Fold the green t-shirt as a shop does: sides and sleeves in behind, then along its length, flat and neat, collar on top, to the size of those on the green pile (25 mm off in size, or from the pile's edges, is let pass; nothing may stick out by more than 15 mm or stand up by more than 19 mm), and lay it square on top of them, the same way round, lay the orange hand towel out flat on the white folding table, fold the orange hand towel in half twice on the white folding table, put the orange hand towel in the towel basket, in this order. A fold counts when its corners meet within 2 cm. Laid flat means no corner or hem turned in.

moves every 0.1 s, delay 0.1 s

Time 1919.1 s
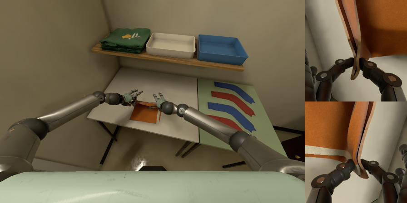C553 R511668370481573565479432570001t500491645i523577645m500510647r477578645e596615281 L464667380542573554455568442001t500511646i523412640m500492647r477423645e384595285 E500553

R499506489502500501500 L497506488
R499508488 L497507487501501499500
R498508488501500500500e502498500 L497507487501500499500
R498509488501500500500 L497509486501500499500
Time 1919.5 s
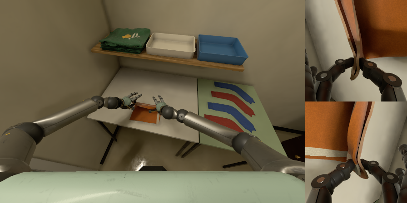C553 R510672366480572567480430569001t500491645i523577645m500510647r477578645e597614280 L462671375544572554455569444001t500511646i523412640m500492647r477423645e382596280 E500553

R498510489502500500500 L497510487
R498512489 L497512487501500499500
R499511489501500501500 L498511488
R499511489501500501500 L498512487501500500500
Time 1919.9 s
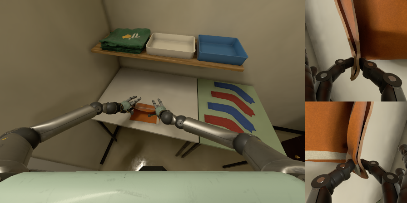C553 R509677361480570568480429568001t500491645i523577645m500510647r477578645e598615279 L461676369545571555456571445001t500511646i523412640m500492647r477423645e380598276 E500553

R499511489 L498510488502500499500
R498511489502500500500 L498510488
R498510490 L497509489
R499509491501500500500 L497509489501500499500
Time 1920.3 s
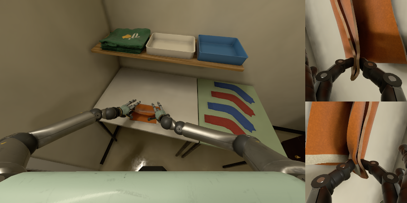C553 R508682357480569570480427566001t500491645i523577645m500510647r477578645e597616278 L460681365545569556457572446001t500511646i523412640m500492647r477423645e379599273 E500553

R499509491501500500500 L498508490
R499508491502500501500 L499509490501500500500e499502497
R499507492 L499507492502500500500e499501498
R500507493501500500500 L499507492501500499500
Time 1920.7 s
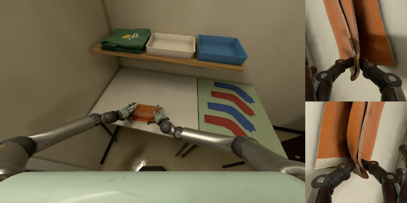C553 R508685354479568571481426565001t500491645i523577645m500510647r477578645e597617278 L459684361546568557457573447001t500511646i523412640m500492647r477423645e378600271 E500553

R500504495
hold
R500499499
hold
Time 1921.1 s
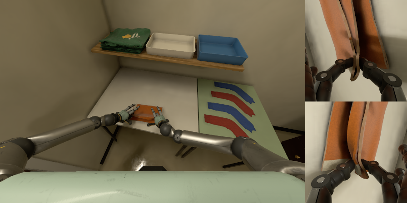C553 R507687352479567571481426564001t500491645i523577645m500510647r477578645e596617277 L459686359547567557458574447001t500511646i523412640m500492647r477423645e378600270 E500553

hold
L500499498
R500500498 L500500497
R500502496 L499502495
R500503495 L499503495
R500503494 L499503495
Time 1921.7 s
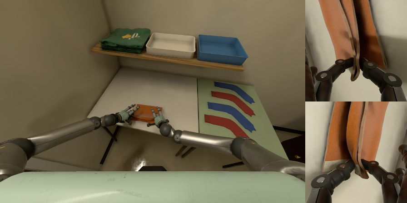C553 R507688352479567571481426564001t500491645i523577645m500510647r477578645e596618277 L459687359547567557458574447001t500511646i523412640m500492647r477423645e378601269 E500553

R501504495 L499503495
R501505495 L498504495
R500505495 L498505495
R501505496 L499505496
